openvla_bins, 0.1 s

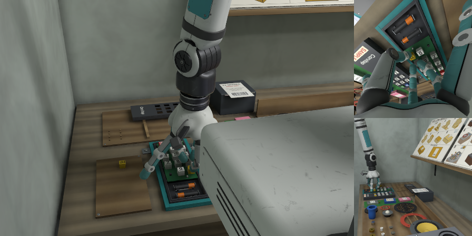R 31 97 730, -2 84 54, -26 -53 81, 22, tips 0 -19 146, 113 -36 129, 11 15 146, -11 15 147, -113 -36 129. Base. Camera 1289, 0 -89 -46

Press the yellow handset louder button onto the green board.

127 127 131 127 128 128 34 128 128 128 128 128 128 128 128 128 128 128 128 128 128 128 128 128 128
